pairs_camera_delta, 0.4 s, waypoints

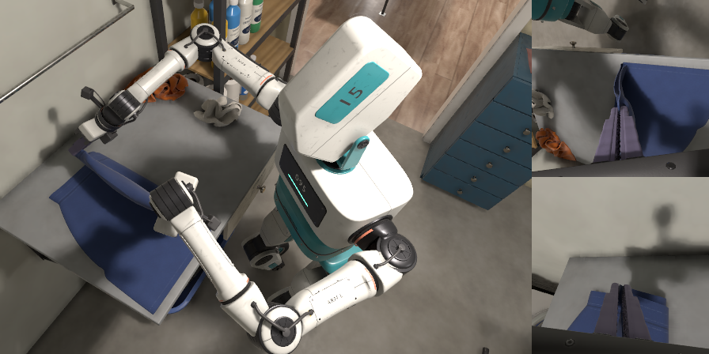R -565 -82 1071, -76 41 51, 32 -45 84, 8. L -209 80 892, -16 16 97, -33 92 -20, 3. Base. Camera 1201, 12 -54 -83

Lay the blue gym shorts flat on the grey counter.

R: position x=-30 y=+60 z=+8 rotation rx=-3.2 ry=+6.1 rz=-0.9 grip=-1 | L: position x=-60 y=+125 z=+14 rotation rx=+0.2 ry=-1.6 rz=-11.6 grip=-3 | base forward=+0 left=+0 turn_left=+0.0
